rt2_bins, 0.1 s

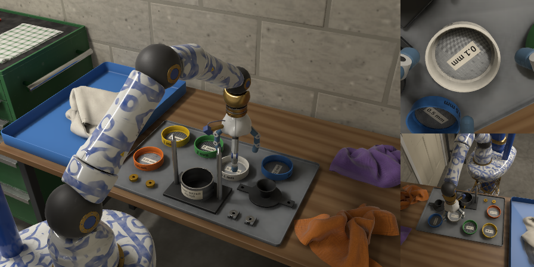R 595 109 65, 1 0 -100, 71 71 0, 110, tips 0 -63 147, 54 32 146, -54 31 146. Base. Camera -129 -690 912, 49 65 -58, 79 -61 -3

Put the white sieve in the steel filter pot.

0 127 128 128 128 128 128 58 128 128 128 128 128 128 128 128 128 128 128 128
